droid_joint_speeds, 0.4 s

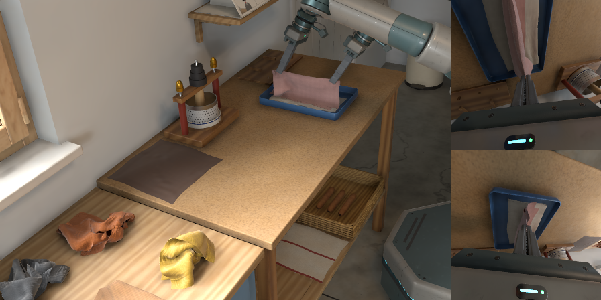R joints 104 12 -103 126 -118 72 -62, 518 84 97, 45 27 -85, -12 96 24, 2. L joints 114 13 -122 91 88 -74 79, 718 106 109, 36 27 -90, -12 96 24, 2. Torso joints 600. Base. Camera -176 1784 990, 48 -69 -54, -84 -53 -7

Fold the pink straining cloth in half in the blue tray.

[0.09, -0.10, 0.07, -0.11, 0.23, 0.06, -0.04, 1.00, 0.04, 0.13, 0.08, 0.04, 0.06, 0.04, -0.16, 1.00, 0.000, 0.000, 0.000, 0.000]
